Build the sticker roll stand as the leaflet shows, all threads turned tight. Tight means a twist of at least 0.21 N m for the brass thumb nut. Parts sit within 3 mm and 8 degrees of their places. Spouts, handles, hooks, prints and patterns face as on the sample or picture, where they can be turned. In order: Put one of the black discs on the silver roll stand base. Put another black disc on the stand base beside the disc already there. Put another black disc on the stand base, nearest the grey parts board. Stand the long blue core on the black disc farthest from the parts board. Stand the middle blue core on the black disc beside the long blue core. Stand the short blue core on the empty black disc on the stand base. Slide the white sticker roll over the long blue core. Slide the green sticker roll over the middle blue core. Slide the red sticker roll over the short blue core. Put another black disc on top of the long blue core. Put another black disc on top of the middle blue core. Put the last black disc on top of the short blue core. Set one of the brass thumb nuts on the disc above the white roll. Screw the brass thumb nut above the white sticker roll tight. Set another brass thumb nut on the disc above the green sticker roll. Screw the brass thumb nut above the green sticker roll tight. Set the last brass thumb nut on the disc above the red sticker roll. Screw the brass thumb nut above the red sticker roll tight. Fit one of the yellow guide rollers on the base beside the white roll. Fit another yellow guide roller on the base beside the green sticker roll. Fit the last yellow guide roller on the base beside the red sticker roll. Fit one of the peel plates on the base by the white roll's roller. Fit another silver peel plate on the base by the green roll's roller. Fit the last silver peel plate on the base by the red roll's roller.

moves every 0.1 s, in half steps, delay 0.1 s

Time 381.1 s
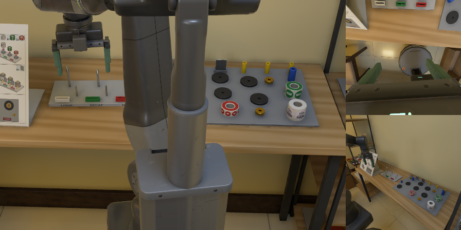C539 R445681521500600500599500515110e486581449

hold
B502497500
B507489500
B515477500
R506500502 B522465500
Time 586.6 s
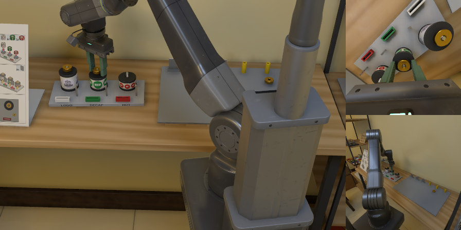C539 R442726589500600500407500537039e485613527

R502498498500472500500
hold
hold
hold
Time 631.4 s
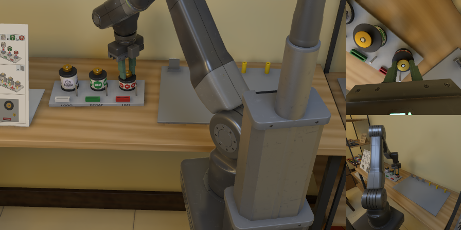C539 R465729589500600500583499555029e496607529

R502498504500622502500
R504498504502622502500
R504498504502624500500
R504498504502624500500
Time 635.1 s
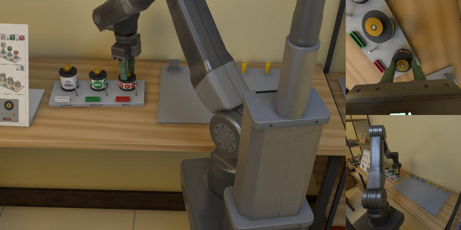C539 R465729589500600500518500598039e496607529

R502498498500378500500
R502498498502378498500
R502498498502386498461
R502498498500426500500
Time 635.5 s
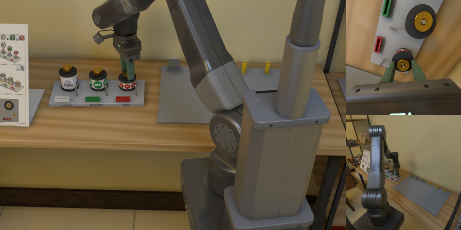C539 R465729589501600501437500577039e496607529

hold
hold
hold
R502498498
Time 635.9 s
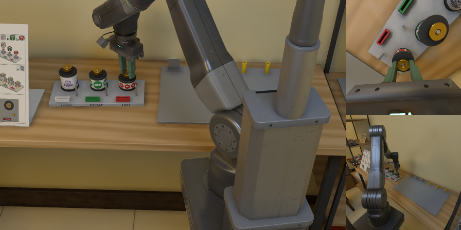C539 R465729590500600501428500569028e496607529

R502498498500508500500
R502498498500546500500
R502498498500586500500
R502498498500608500500
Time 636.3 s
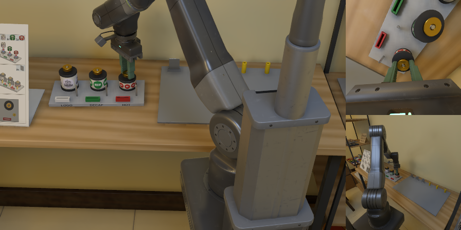C539 R466729589500600501453500588028e496607529

R500498500500612502500
R500498500500612502500
R500498500500612502500
R500498502500612500500
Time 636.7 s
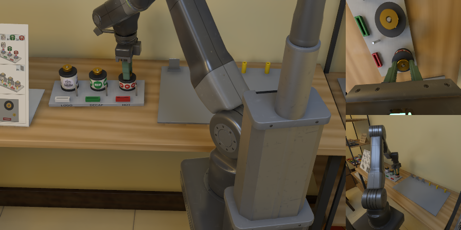C539 R466729589500600500532500595028e496607529

R500498502500612500500
R502498502502612502500
R502498504502612502500
R502498504502612502500
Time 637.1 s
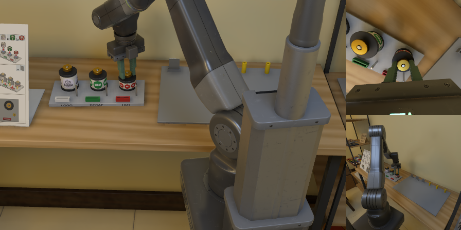C539 R465730589500600500591499541028e496607529

R502498504502612502500
R504498504502612502500
R504498504500614500500
R504498504500614500500
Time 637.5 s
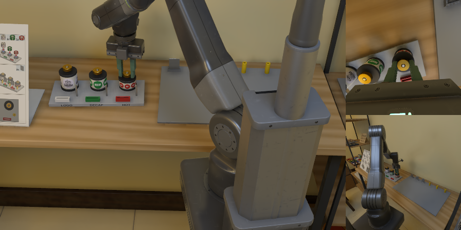C539 R465730589500600500592500461028e496607529

R506498504502610500500
R506498504502600500500
R506498502502588500500
R506498502502582500500
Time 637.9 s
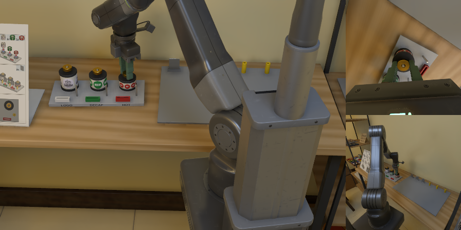C539 R465730589500600500543500410029e496607529

R506498502502582500500
R504498500500584500500
R500498500502584500500
R500498502502582500500
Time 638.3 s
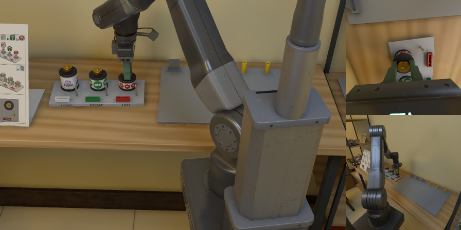C539 R466730589501600500484500401029e496607529

R502498502502576502500
R502498502502550502500
R502498502502520500500
hold
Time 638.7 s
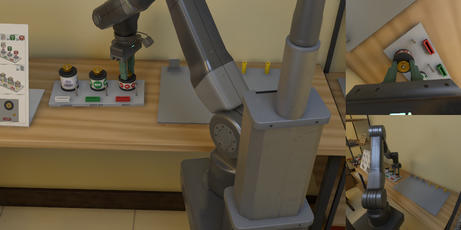C539 R465730589500600500451500413029e496607529

hold
R502498502502500500517
hold
hold
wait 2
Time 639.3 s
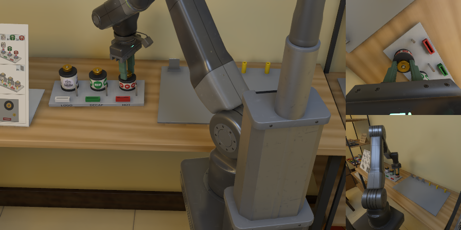C539 R465730589500600501450501413046e496607529

R502498498500500500500
hold
R502492498
R506486500
R516474503500494502500
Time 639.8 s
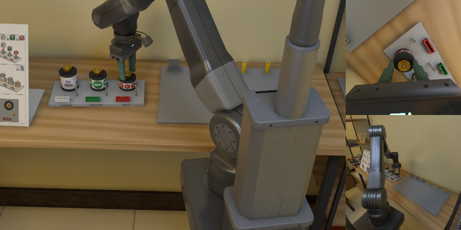C539 R466728590501600501450501413046e496606529

R534464506500484500486
R565468512500468500500
R593478522500452500500
R613488527500438500500
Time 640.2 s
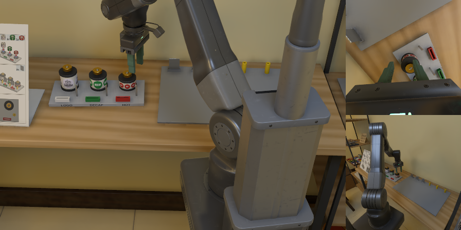C539 R478723593500600500471500404032e505602528

R619492527500428500500
R621498527500420500500
R621498527502416500500
R623500527502412498500
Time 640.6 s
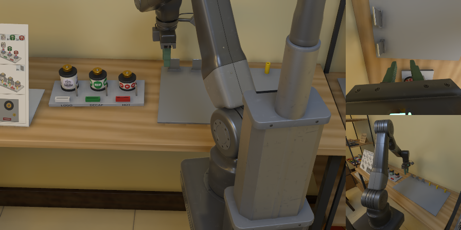C539 R503722599499600500526501403032e517600532

R623498527500408498500
R620498529500408498500
R620498529500412498500
R621500527500416498500
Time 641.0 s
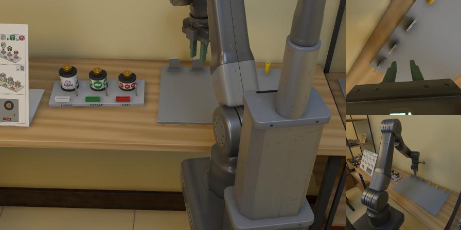C539 R529722605499600500580501440032e529600537

R619500527500420498500
R616502529502426500500
R613508527502436500500
R595520520500452498500
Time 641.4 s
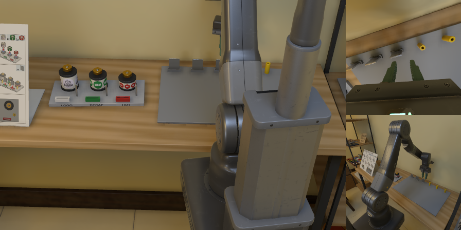C539 R554723611499600500599501489032e541603543

R567528514500468498500
R536526508500484498500
R512516503
R500506498
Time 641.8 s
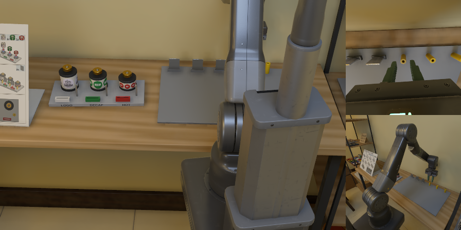C539 R563728614500600500600500504032e545607547

hold
hold
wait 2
R496498498
hold
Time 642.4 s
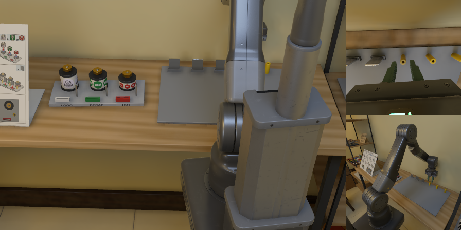C539 R563728614500600500600500503032e545607547

hold
hold
R500510498
R500524496
R500534496
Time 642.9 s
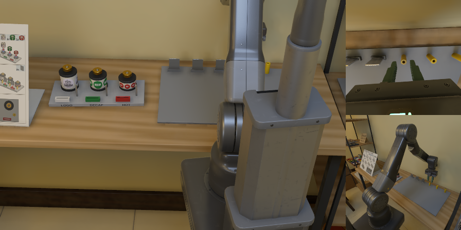C539 R563730613500600500600500503032e545608548

R498534498
R498526498
R498516498
R500508498
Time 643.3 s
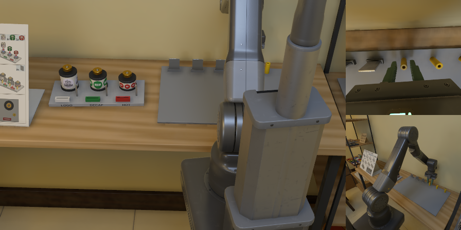C539 R563736613500600500600500503032e545611551

hold
hold
hold
R500498498502500500468
hold
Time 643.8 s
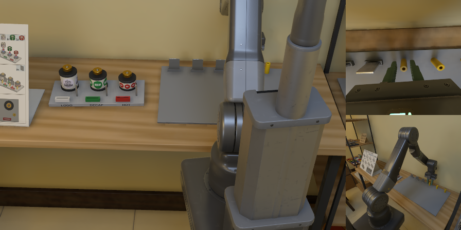C539 R563737613500600500600500503032e545611552

hold
hold
hold
hold
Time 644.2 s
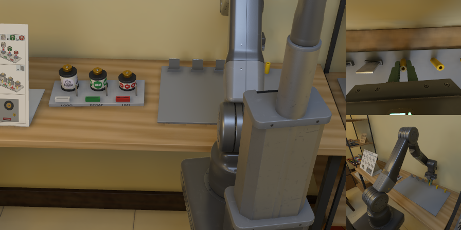C539 R563737613500600501600500503015e545611551

R498496498
R498490498
R498472498
R498446498
R492422496
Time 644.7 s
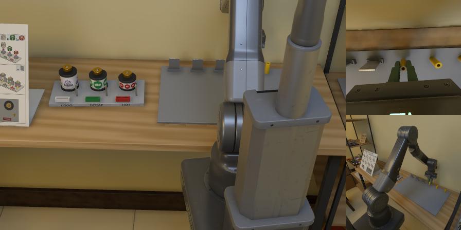C539 R563731613500600501600500503015e545608548

R480406493
R455412485
R421434477
R396460470
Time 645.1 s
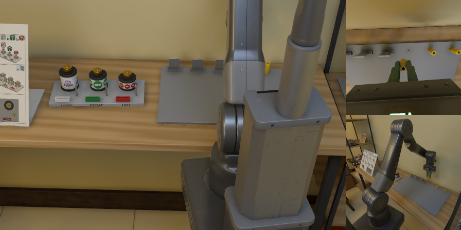C539 R554714611500600501600500503015e540599537

R382482465
R376494463
R376498465
R376498465
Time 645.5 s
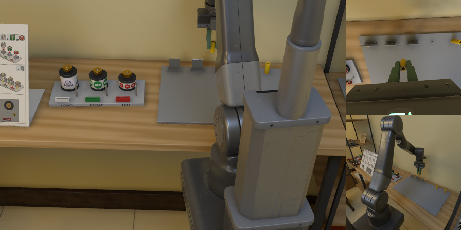C539 R528712603501600501600499503015e529596530

R378498465
R378498463
R378498465498500502500
R378498465
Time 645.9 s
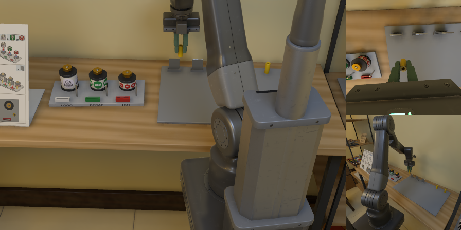C539 R501712596500600500600500503015e518595525

R378500465
R378500463
R378498465
R378498465
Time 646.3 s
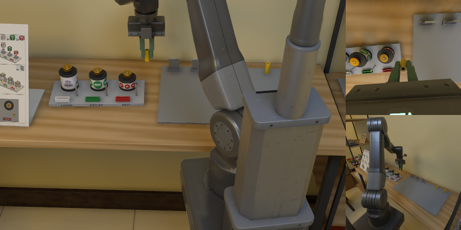C539 R475712589500600500600500503015e507597522

R378498465
R378500463
R380500465
R382508465
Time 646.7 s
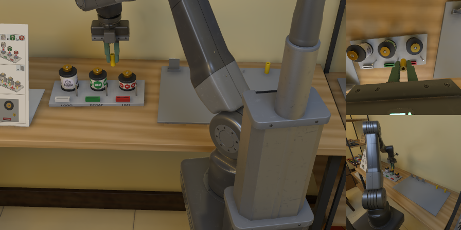C539 R449712581500600500600500503015e494602519

R384518465
R402530470
R431542480
R461542488
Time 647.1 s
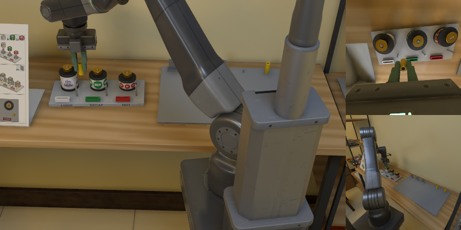C539 R428719576501600500600499503015e481610518

R484528493
R498512498
hold
hold
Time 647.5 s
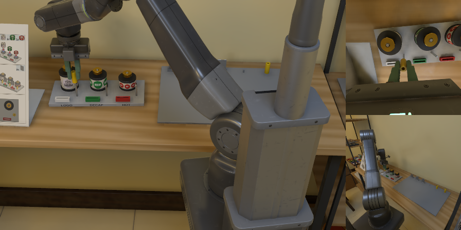C539 R425723575500600500600500503015e479613519

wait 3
R504498498
R506498498
hold
hold
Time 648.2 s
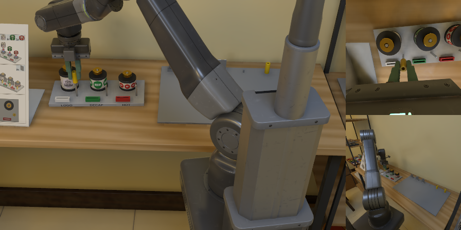C539 R426723575500600500600500503015e479612519

hold
R502508498
R502518496
R502524496
R502526498
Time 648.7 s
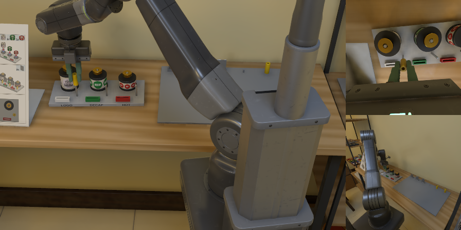C539 R426726575500600500600500503015e478614520

R502538498
R502546498
R502538498
R502524498
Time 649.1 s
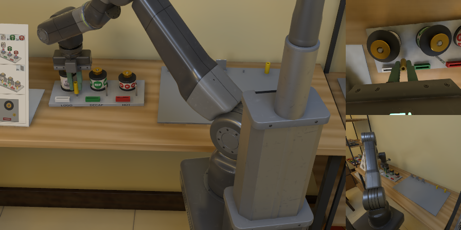C539 R426735575500600500600500503015e475618522

hold
R502502498
hold
hold
R502500498500500500517
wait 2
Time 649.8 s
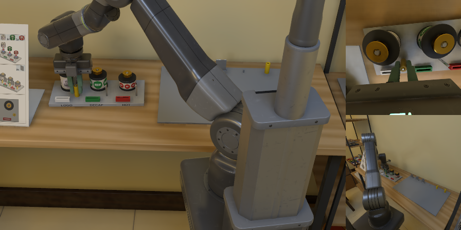C539 R426736575500600500600500503015e475618522

hold
hold
hold
R502494500
R502488500
